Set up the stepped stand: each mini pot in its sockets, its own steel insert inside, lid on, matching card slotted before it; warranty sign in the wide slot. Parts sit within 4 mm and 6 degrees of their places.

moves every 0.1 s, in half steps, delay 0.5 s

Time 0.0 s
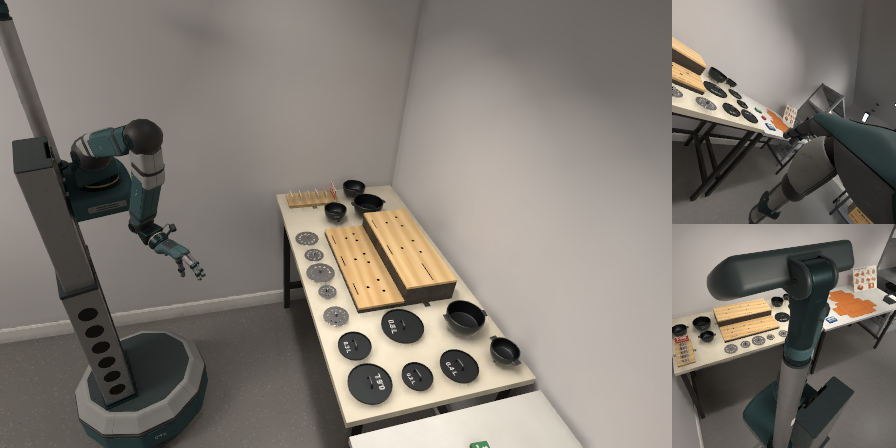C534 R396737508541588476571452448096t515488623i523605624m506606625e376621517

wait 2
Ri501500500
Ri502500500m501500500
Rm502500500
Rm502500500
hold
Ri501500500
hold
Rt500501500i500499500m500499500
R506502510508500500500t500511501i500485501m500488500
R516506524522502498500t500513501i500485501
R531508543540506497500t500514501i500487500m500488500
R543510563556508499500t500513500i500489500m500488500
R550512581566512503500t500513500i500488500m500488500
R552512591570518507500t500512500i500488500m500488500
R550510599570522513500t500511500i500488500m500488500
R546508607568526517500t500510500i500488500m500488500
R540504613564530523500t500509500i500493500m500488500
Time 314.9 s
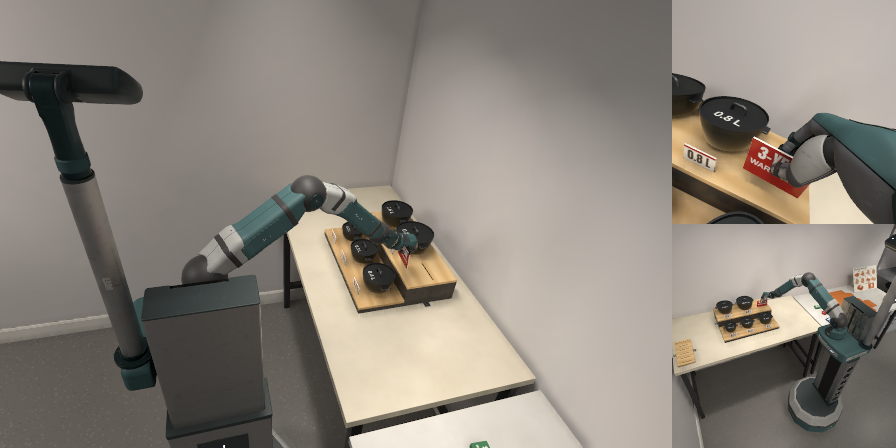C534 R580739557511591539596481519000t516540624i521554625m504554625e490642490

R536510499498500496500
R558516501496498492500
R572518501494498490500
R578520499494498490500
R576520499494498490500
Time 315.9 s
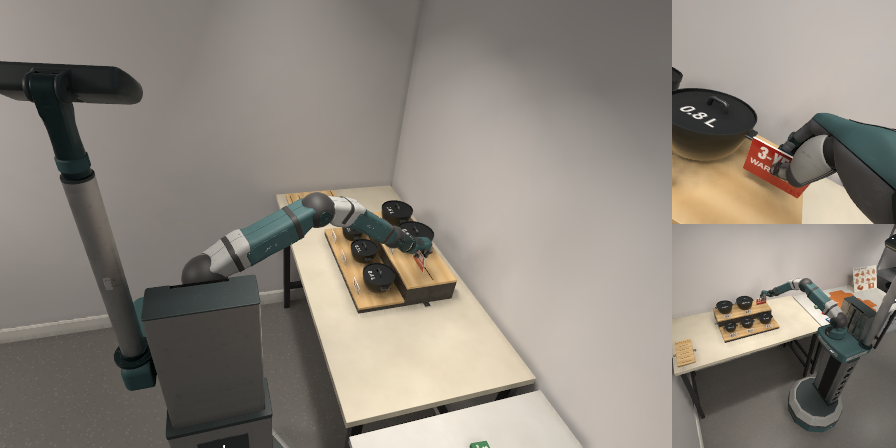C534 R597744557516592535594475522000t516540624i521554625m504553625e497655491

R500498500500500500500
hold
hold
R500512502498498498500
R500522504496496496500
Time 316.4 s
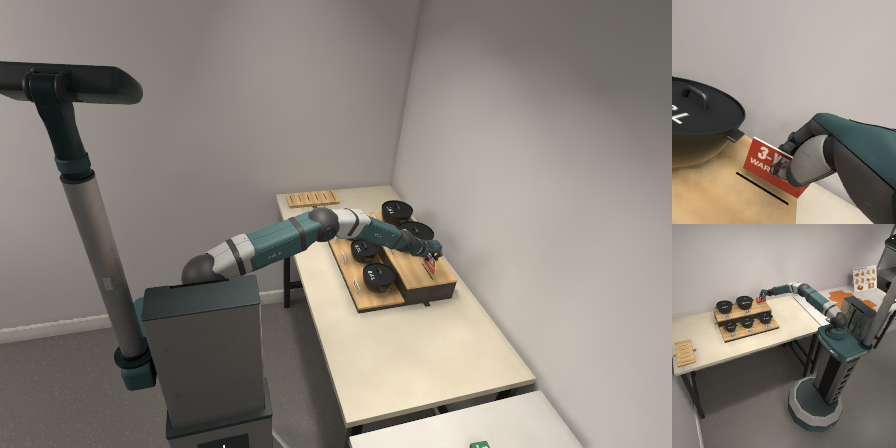C534 R606746557520592533593472523000t516540624i521554625m504553625e501667491

R498522504
R498514502
R496508498
R494504498
R492502498
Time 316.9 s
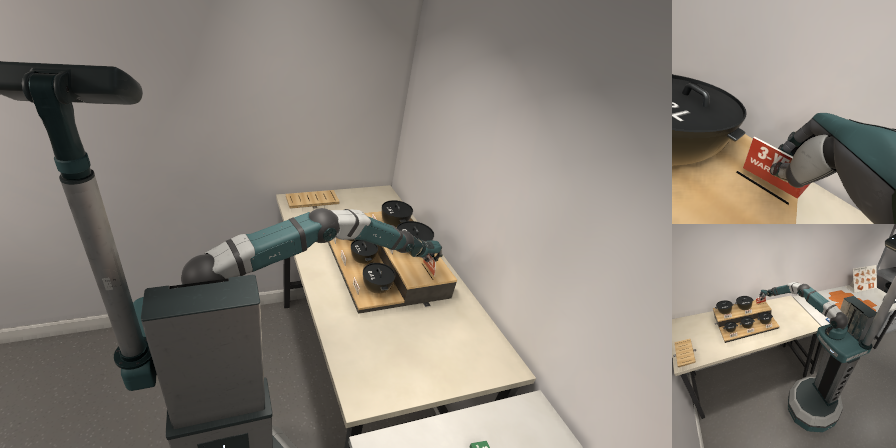C534 R606748557520593532593472525000t516540624i521554625m504553625e501668491

R492500500
R494500502500498500500
R496502506
R500504510
R504504510
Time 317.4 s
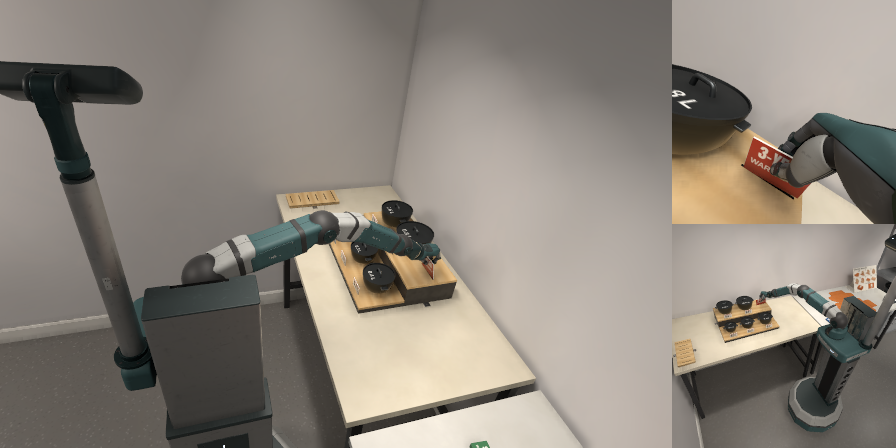C534 R605751557520593532592471526000t516540624i521554625m504553625e501670491

R506506506
R506508504
R508510502
R510512498
R510512494500502500500m500498499
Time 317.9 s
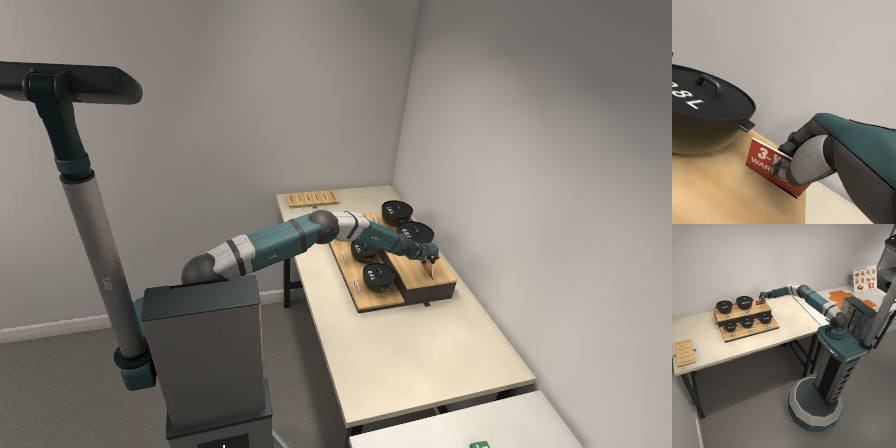C534 R604751558520593532592471526000t515540624i521553625m504553624e501670492

R508510494
hold
hold
hold
Rt500504499i500497499m500499500
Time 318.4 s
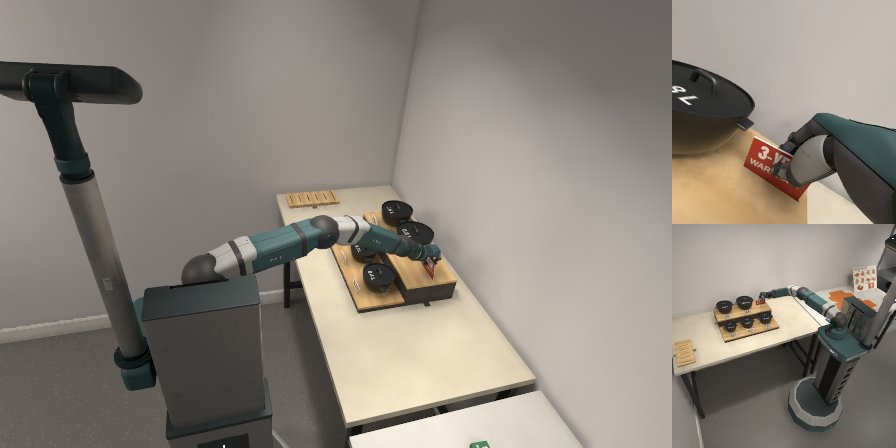C534 R607753558520593531592471526000t515540624i521554625m504553625e501675492

Rt499500500i500499500m500499500
R500500500t500498500i500502500m500502500
Rt500496500i500504500m500504500
Rt500494500i500507500m500507500
R500496498i500506500
R504484486500502500500i500503500
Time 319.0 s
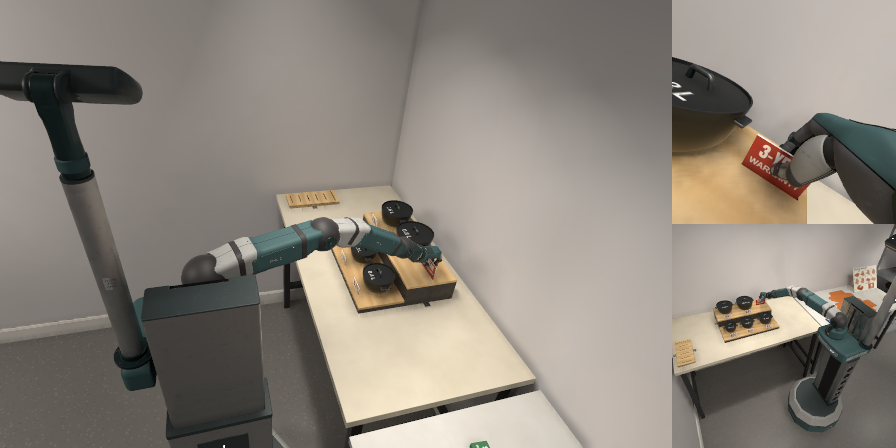C534 R607754558520593531592471526000t515540624i521554625m504554625e502676491

R506468474500504500500
R507456468500504498500
R505454466500504500500
R493448470
R476442474498500502500t500494500i500506500m500506500
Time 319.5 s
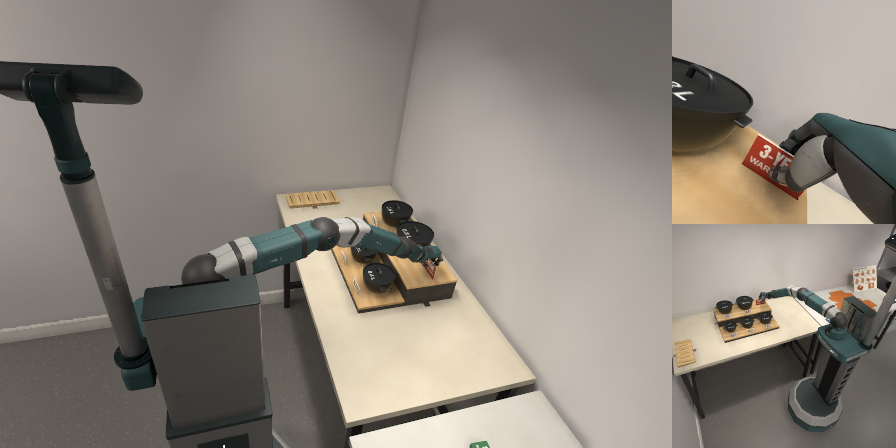C534 R607754558520593531592471526012t515534624i521560626m504560625e502676491

R453442465494500504500t500482500i500518500m500513500
R435448451494500504500t500477500i500523500m500519500
R427456443492500506500t500482500m500515500
R423464441492500506500m500512500
R421470441492500506500
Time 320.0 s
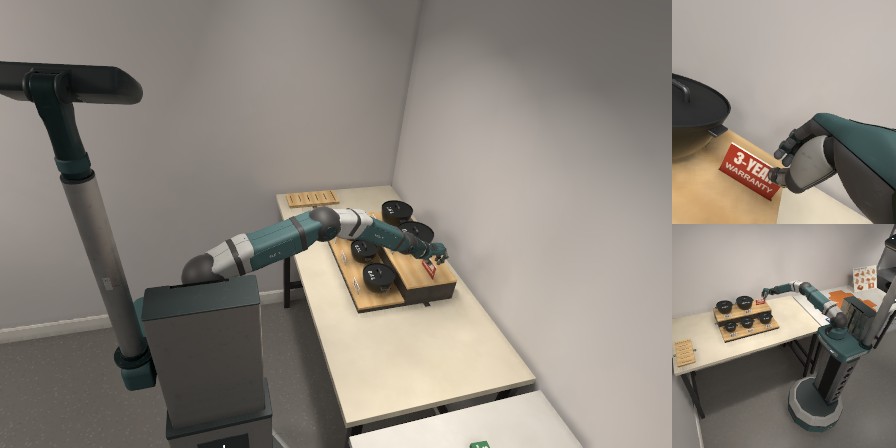C534 R608743550522593531593471522014t515533624i521561625m504561625e501663488

R419474439492500508500
R419476439492500508500
R421478441492500508500
R433484451492500506500
R449488463494500506500
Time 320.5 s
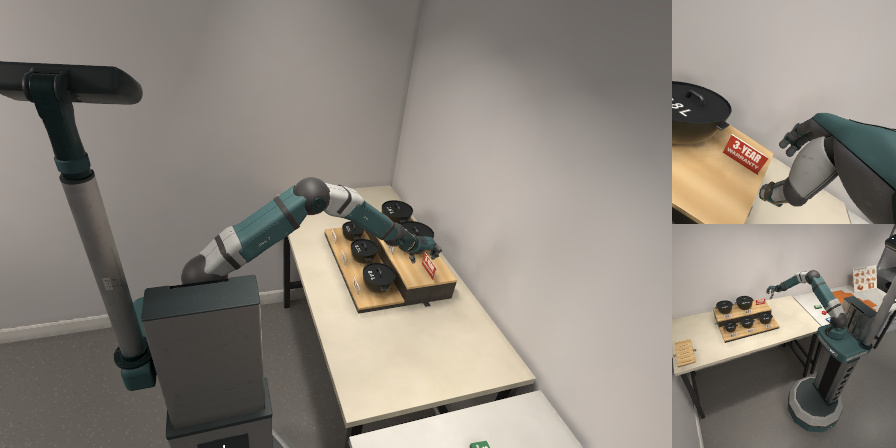C534 R591730537519595526594475524059t515510624i521585626m504582625e491637481

R474496478496500504500
R492500492
hold
hold
hold
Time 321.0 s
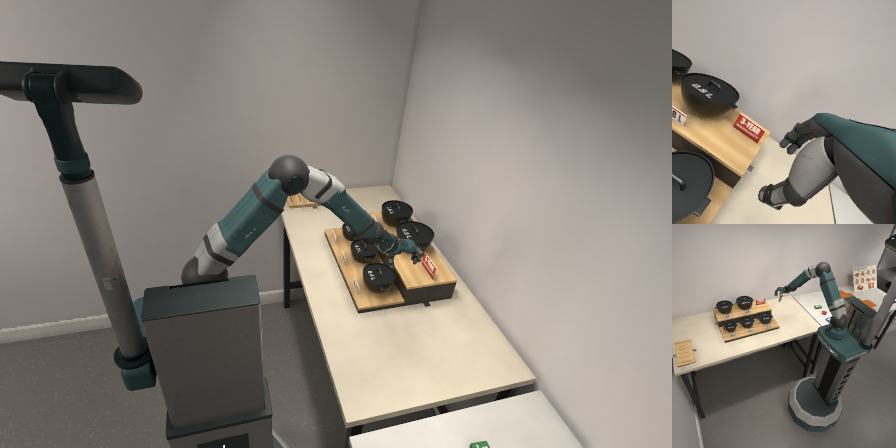C534 R571724522514597521595480525062t515508624i521585625m504585625e478620473

hold
hold
hold
hold
hold
